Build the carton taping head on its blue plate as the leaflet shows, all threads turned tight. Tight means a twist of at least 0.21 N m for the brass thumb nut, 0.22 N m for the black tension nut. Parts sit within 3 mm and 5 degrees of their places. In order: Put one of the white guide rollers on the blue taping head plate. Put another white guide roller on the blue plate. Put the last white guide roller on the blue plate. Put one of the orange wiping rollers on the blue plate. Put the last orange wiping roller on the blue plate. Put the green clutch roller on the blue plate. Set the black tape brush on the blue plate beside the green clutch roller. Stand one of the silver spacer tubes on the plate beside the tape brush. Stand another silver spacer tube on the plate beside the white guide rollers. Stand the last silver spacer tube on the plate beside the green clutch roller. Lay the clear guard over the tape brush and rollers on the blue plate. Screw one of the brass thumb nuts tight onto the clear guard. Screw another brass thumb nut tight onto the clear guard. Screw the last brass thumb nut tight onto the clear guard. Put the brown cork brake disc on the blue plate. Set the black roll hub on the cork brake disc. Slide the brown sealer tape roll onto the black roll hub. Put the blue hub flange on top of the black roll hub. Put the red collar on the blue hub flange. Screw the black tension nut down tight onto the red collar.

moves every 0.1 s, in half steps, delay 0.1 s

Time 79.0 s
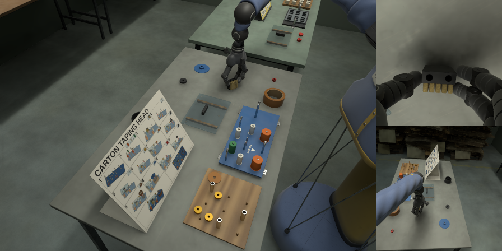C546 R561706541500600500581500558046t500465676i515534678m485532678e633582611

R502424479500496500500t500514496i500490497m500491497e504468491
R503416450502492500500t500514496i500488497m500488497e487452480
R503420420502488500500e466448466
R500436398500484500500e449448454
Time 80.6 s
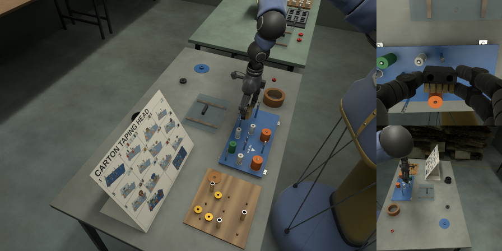C546 R562683452500600501545499589044t500466676i515534678m485531678e581553548

R504508399498490500500e453510418
R504512423498494500500e466514438
R501514447
R502510471
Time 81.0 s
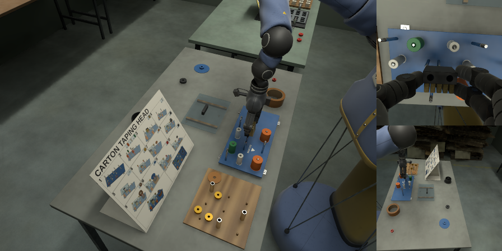C546 R562686435500600501540499592044t500466676i515534678m485531678e573555532

R503508485
hold
R502500498
hold
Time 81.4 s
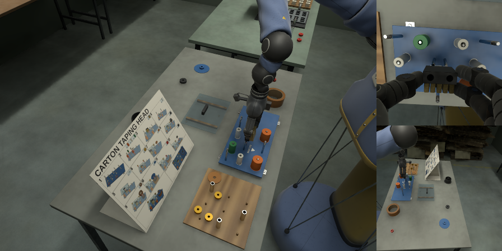C546 R562687433500600500540500592044t500466676i515534678m485531678e572556531

hold
hold
hold
R502498500
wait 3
R505508495509498514500
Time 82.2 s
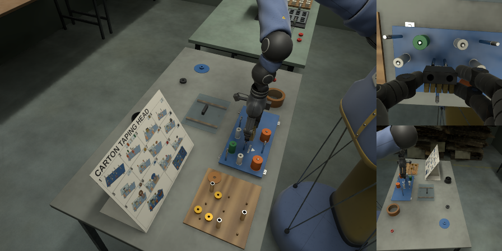C546 R562687433500600500540500592044t500466676i515534678m485531678e572556531

R509520494518498525500
R510522492516498519500
R507520494508500508500
R504518499503500503500
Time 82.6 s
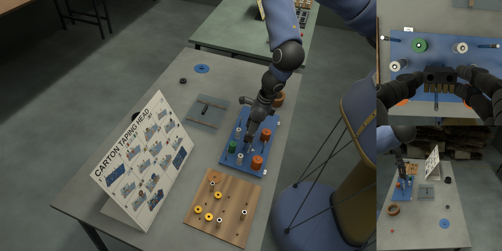C546 R563691432488599509539496592044t500466676i515534678m485531678e569554518

R502514502
R502506500
hold
hold
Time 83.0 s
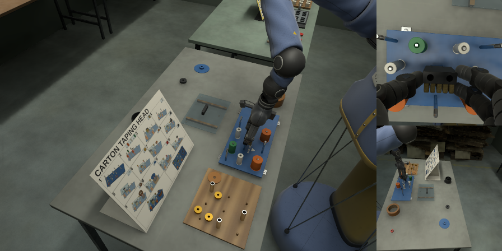C546 R563694433487599509539496592044t500466676i515534678m485531678e568556517

hold
hold
R502510498
R502526498e489518496
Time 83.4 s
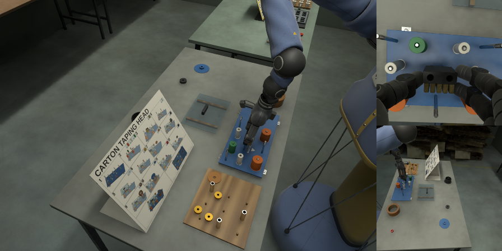C546 R563695433487599510539496592044t500466676i515534678m485531678e567556517

R502538498e486526493
R503542497
R503532497
R502516498
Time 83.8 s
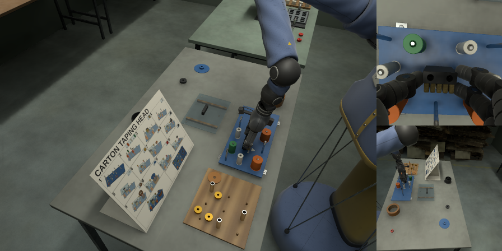C546 R563703433487599510539496592044t500466676i515534678m485531678e565562515

R504506499
hold
R502498498
hold
Rt500511497i500492498m500492498
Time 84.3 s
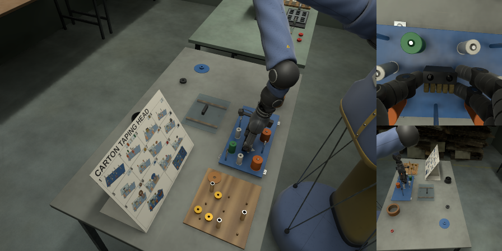C546 R563705433487599510539496592044t500466676i515534678m485531678e564563515

Rt500504499i500497499m500497499
R502496498t500499500i500501500m500501500
R502486498t500498500i500502500m500502500
R502474498t500497500i500503500m500503500
R496452493t500497500i500503500m500503500
R490436482
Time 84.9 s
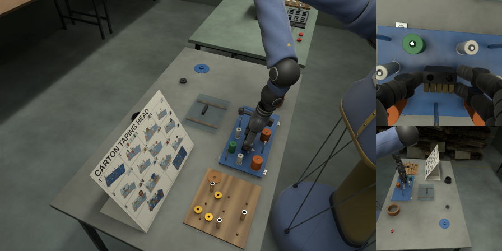C546 R563701433487599510539496592050t500463676i515536678m485534678e566559516

R467442454497500497500i500501500m500503500e511468485
R445458426497500495500
R431474411496498493500
R429486407494498493500
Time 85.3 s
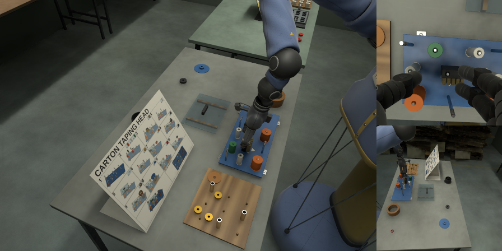C546 R554690421490599508539497592053t500462676i515538678m485537678e566555508

R431492411492498493500
R433496410493498495500e484522436
R433500408495498495500
R431502409495498495500
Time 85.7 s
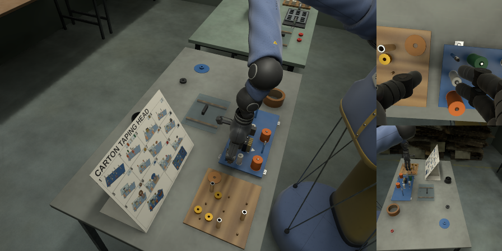C546 R539689401496600504537498593053t500462676i515538678m485537678e563559493

R437508418495500495500
R448514430495500497500
R462514449
R476514466
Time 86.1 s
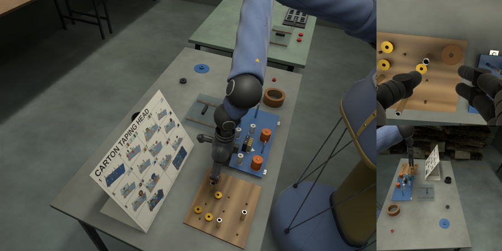C546 R526691384501600501537499593054t500462676i515538678m485537678e560566478

R488514482498500502500
R496512493
hold
hold
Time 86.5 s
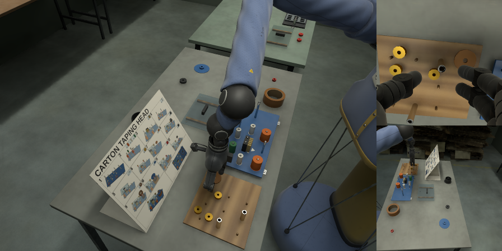C546 R523694381500600500537500593054t500462676i515538678m485537678e560568476

hold
R500506500t500508500i500492500m500492500
R498516500t500512500i500489500m500488500
R500528500t500512500i500489500m500488500
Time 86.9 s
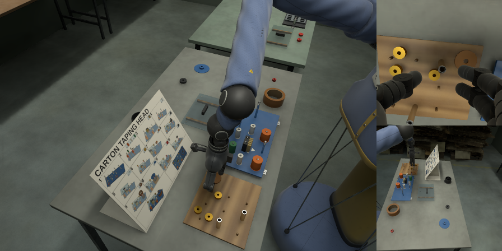C546 R523695381500600500537500593047t500465676i515534678m485534678e559569476

R500536500t500511500i500489500m500488500
R500534500t500501500i500499500m500498500
R502526498t500506498i500496499m500495498
R502518498t500503500i500496500m500497500
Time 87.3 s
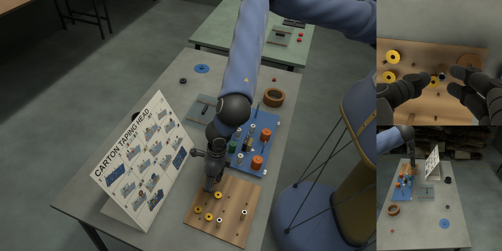C546 R522703381500600500537500593026t500475676i515525678m485523678e558574475

R502510500t500505499i500496499m500496499
R502504500t500508498i500494499m500494499
Rt500499500i500501500m500501500
R502498500t500503500i500497500m500498500
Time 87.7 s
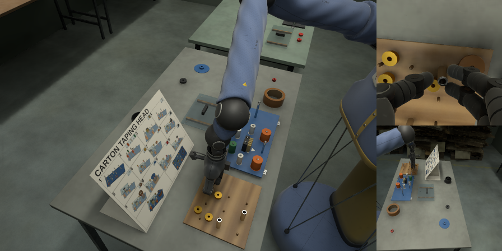C546 R522705381500600500537500593014t500483675i515520677m485518677e557575475

Rt500496502i500500501m500502501e501498496
Rt500501500i500499500m500499500
Rt500497501i500500501m500501501
Rt500503501i500497501m500497501
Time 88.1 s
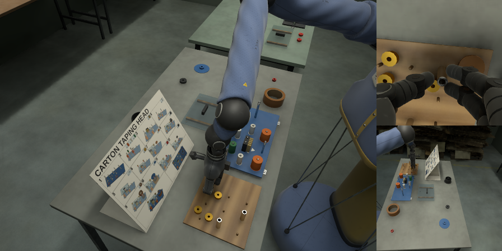C546 R522705381500600500537500593016t500481676i515519677m485519677e558575475

Ri500496501m500496501
R502498498500498500500t500504500i500495500m500495500
Rt500505500i500494500m500494500
R502498498500500500500t500505500i500494500m500494500
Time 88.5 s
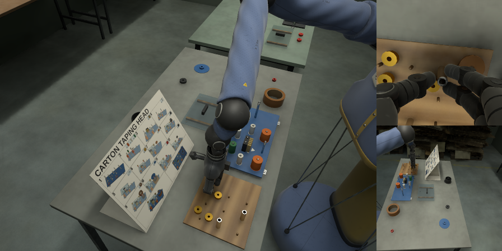C546 R522705381500600500536500593009t500484677i515515678m485515678e558574474

R502498500t500505500i500494500m500494500
R504496499t500501499i500498499m500498499
R502484500t500504498i500497498m500497498
R502468500t500506497i500496498m500497498
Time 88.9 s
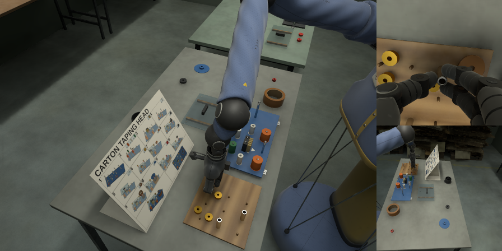C546 R523705381500600500536500593004t500486677i515512679m485512679e558574475

R507442503m500496498
R514418509
R536406525
R561412544
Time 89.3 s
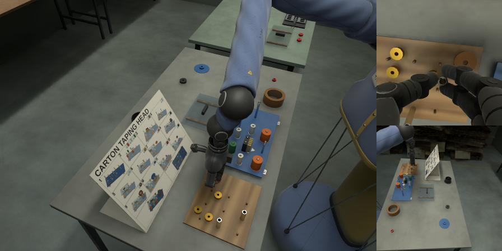C546 R525691383500600500536500593002t500487676i515512678m485511678e561563481

R581430560
R591454570e520458582
R598474575502498498500
R603488576
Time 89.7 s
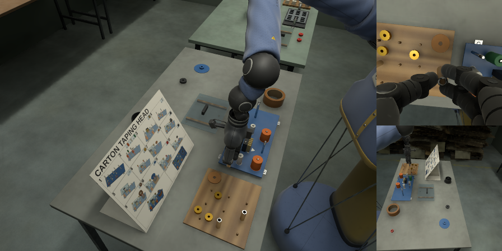C546 R542678397499600500536501593002t500487676i515512678m485511678e566553499

R603496576
R603500576
R597504571501498496500e518496572
R590506564
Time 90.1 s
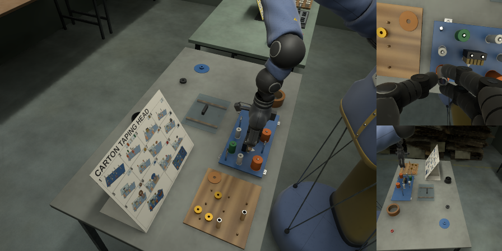C546 R564677414499600499535501594002t500487676i515512678m485511678e570551516

R570508550
R548508534
R529510520
R516508509
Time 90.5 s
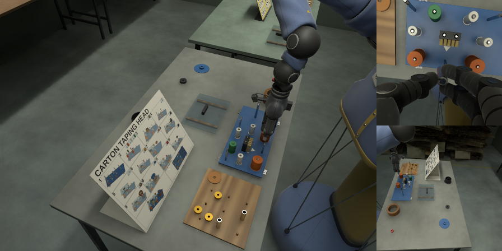C546 R577679424500600500535501594002t500487676i515512678m485511678e572552524

R509504502
R504500499
hold
hold
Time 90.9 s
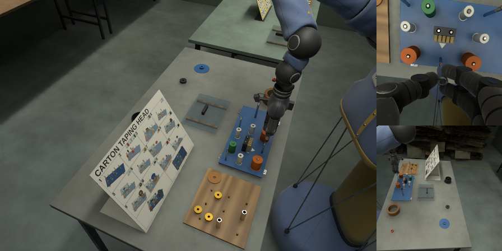C546 R578680425500600500535500594002t500487676i515512678m485511678e571552524

R502510498504500501500
R501520496509500502500
R503524493509500502500
R503522495
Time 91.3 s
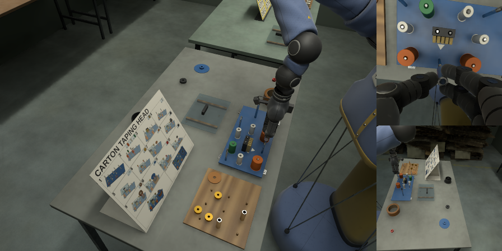C546 R578684425500600504535496594002t500487676i515512678m485511678e569553519

R502516498
R502512500
hold
R502500498
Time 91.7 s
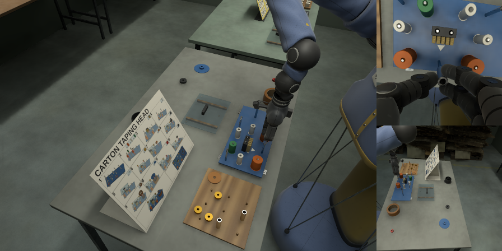C546 R578687425499600505535496594002t500487676i515512678m485511678e568555518

hold
hold
R502512498
R502526498e491516496
R502540498
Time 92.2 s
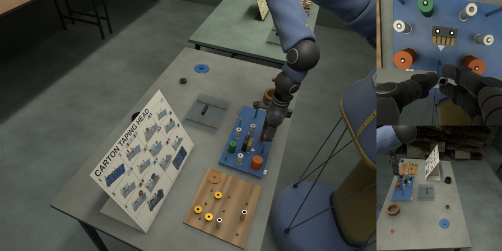C546 R578689425499600505535496594002t500487676i515512678m485511678e567557517

R503548497
R504552499
R502544500
R502530498
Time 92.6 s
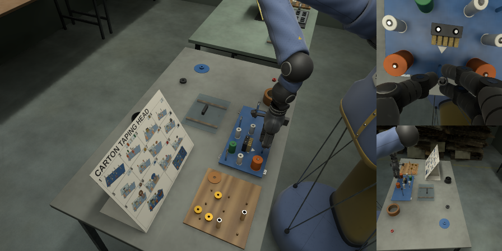C546 R578700425500600505535496594002t500487676i515512678m485511678e563565514

R503518497
hold
hold
hold
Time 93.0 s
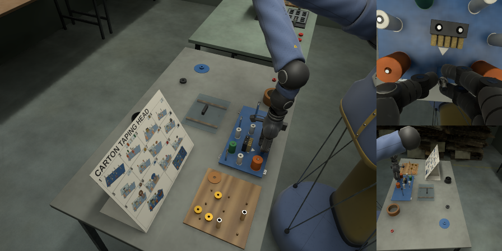C546 R578703425499600505535496594002t500487676i515512678m485511678e562567514

hold
Rt500504499i500497499m500497499
R502496498500498500500t500499499i500501499m500502499
R502488498t500494500i500506500m500507500
R502472498500500500500t500492500i500507500m500508500
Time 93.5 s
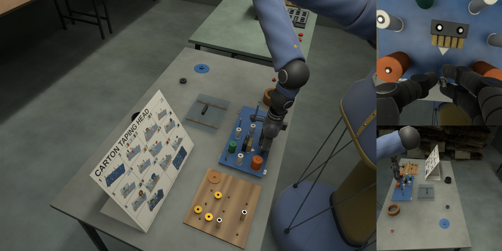C546 R578703425499600505534496594005t500485676i515513678m485513677e562567514

R502448500t500493501i500507500m500507501e519458512
R500432492500502500500i500504500e523450509
R484438456500506500500t500499500m500501500e510464481
R466458417500510500500e495484442
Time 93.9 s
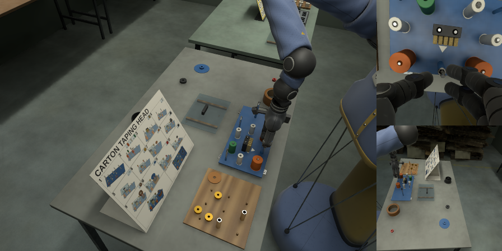C546 R577690421499600504536497593018t500479677i515520678m485520678e566557513

R455476395500514500500e487500421
R454488391498518500500e486510415
R456494393498520500500
R456494393496520501500
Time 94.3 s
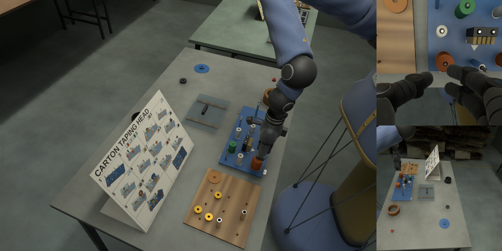C546 R566687398500600504548496588018t500479677i515520678m485520678e563558494

R456498393496520501500
R456500393497520503500
R456504393497520503500e497522411
R456506393497520503500
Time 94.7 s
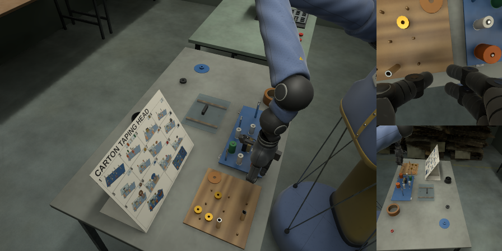C546 R557687375501600502561498579018t500479677i515520678m485520678e562563475

R460512402497516503500
R465516415497512503500
R475520440497508503500
R486520462498504502500
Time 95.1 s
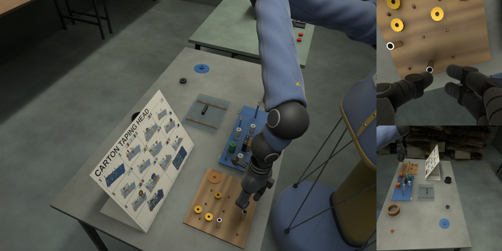C546 R549691356501600501568499573018t500479677i515520678m485519678e562569458

R494516481
R498512492
hold
hold
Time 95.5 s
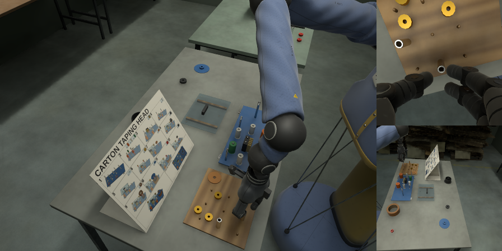C546 R547694354500600500569499573018t500479677i515520678m485519678e562571455

R502498502
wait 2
R502498500
R502502500
R500510500
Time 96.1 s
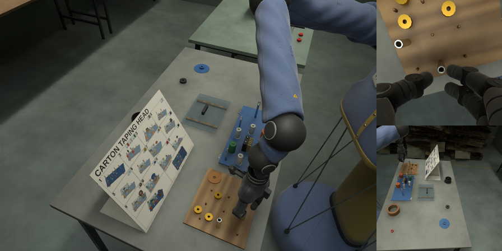C546 R548694354500600500569500573018t500479677i515520678m485519678e562572455

R498522500
R498532500
R500536500
R502534502
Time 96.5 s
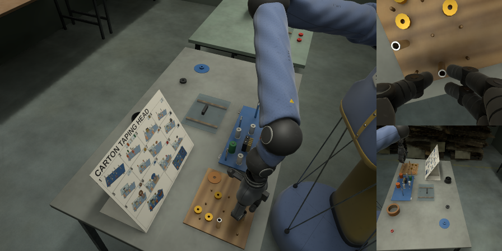C546 R547699354500600500569500573018t500479677i515520678m485519678e561575455

R504524501
R504512499
R502506500
hold
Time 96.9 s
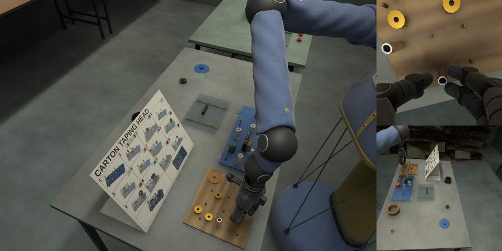C546 R547705354500600500569500573018t500479677i515520678m485519678e560579454

hold
hold
Rt500505500i500495500m500495500
hold
Rt500505500i500495500
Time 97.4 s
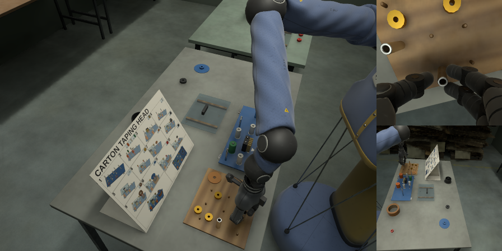C546 R547705354500600500569500573012t500482677i515517678m485516678e560579454

Rt500505500i500495500m500495500
Rt500505500i500495500m500495500
R502496500t500505500i500495500m500495500
R502486500t500499500i500500499m500495500
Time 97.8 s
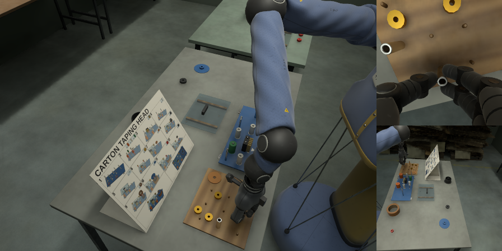C546 R547705354500600500569500573004t500486677i515513679m485513678e560579454

R502472502t500502499i500498499m500499499e505480503
R503446505t500505498i500496498m500497498
R503424516m500497498
R506416546m500497499
